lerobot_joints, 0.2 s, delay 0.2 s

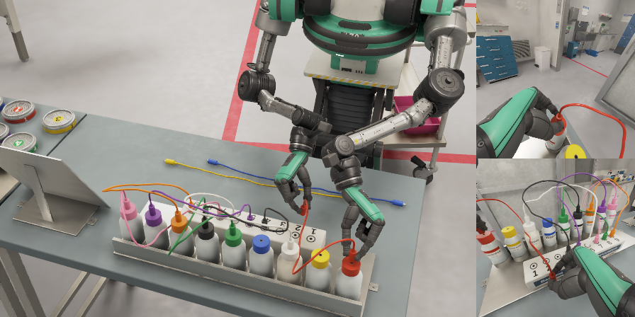R joints 23 13 -40 103 -12 -71 98, 551 -20 88, 42 49 -77, 76 -65 0, 2, tips 15 35 124, 16 60 125, 7 45 64, -10 43 57, -22 41 52. L joints 72 10 -71 53 12 -80 138, 727 131 164, 65 -12 -75, -19 -98 0, 2, tips 15 -34 125, 16 -58 126, 7 -45 63, -10 -43 56, -22 -42 51. Torso joints 333. Base. Camera 1526 182 1072, -72 -27 -64, -33 94 -3
{"right_j1.pos": 23.2, "right_j2.pos": 12.7, "right_j3.pos": -39.6, "right_j4.pos": 102.6, "right_j5.pos": -11.8, "right_j6.pos": -70.9, "right_j7.pos": 98.4, "right_grip.pos": 3, "right_thumb_x.pos": 14.7, "right_thumb_y.pos": 35.1, "right_thumb_z.pos": 124.1, "right_index_x.pos": 15.7, "right_index_y.pos": 60.4, "right_index_z.pos": 125.1, "right_middle_x.pos": 6.6, "right_middle_y.pos": 44.8, "right_middle_z.pos": 64.3, "right_ring_x.pos": -10.1, "right_ring_y.pos": 42.6, "right_ring_z.pos": 57.0, "right_little_x.pos": -21.6, "right_little_y.pos": 41.1, "right_little_z.pos": 51.7, "left_j1.pos": 72.3, "left_j2.pos": 9.8, "left_j3.pos": -70.8, "left_j4.pos": 52.9, "left_j5.pos": 12.2, "left_j6.pos": -80.0, "left_j7.pos": 138.3, "left_grip.pos": 2, "left_thumb_x.pos": 15.3, "left_thumb_y.pos": -34.2, "left_thumb_z.pos": 124.7, "left_index_x.pos": 16.0, "left_index_y.pos": -57.8, "left_index_z.pos": 126.2, "left_middle_x.pos": 6.7, "left_middle_y.pos": -44.8, "left_middle_z.pos": 62.8, "left_ring_x.pos": -10.1, "left_ring_y.pos": -42.8, "left_ring_z.pos": 55.9, "left_little_x.pos": -21.9, "left_little_y.pos": -41.9, "left_little_z.pos": 51.1, "t1.pos": 333.3, "forward.pos": 0.0, "left.pos": 0.0, "turn_left.pos": 0.0}

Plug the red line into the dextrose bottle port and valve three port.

{"right_j1.pos": 23.2, "right_j2.pos": 12.7, "right_j3.pos": -39.6, "right_j4.pos": 102.4, "right_j5.pos": -11.8, "right_j6.pos": -70.9, "right_j7.pos": 98.4, "right_grip.pos": 0, "right_thumb_x.pos": 15.0, "right_thumb_y.pos": 41.0, "right_thumb_z.pos": 122.3, "right_index_x.pos": 16.6, "right_index_y.pos": 53.9, "right_index_z.pos": 123.8, "right_middle_x.pos": 6.5, "right_middle_y.pos": 44.9, "right_middle_z.pos": 63.9, "right_ring_x.pos": -10.3, "right_ring_y.pos": 43.1, "right_ring_z.pos": 56.4, "right_little_x.pos": -21.2, "right_little_y.pos": 41.5, "right_little_z.pos": 51.2, "left_j1.pos": 72.4, "left_j2.pos": 9.6, "left_j3.pos": -70.7, "left_j4.pos": 52.0, "left_j5.pos": 12.3, "left_j6.pos": -79.5, "left_j7.pos": 137.9, "left_grip.pos": 0, "left_thumb_x.pos": 15.6, "left_thumb_y.pos": -50.8, "left_thumb_z.pos": 119.5, "left_index_x.pos": 18.7, "left_index_y.pos": -40.8, "left_index_z.pos": 120.0, "left_middle_x.pos": 6.6, "left_middle_y.pos": -44.8, "left_middle_z.pos": 62.6, "left_ring_x.pos": -10.3, "left_ring_y.pos": -43.2, "left_ring_z.pos": 56.3, "left_little_x.pos": -21.5, "left_little_y.pos": -41.9, "left_little_z.pos": 51.1, "t1.pos": 333.2, "forward.pos": 0.0, "left.pos": -0.1, "turn_left.pos": 0.0}
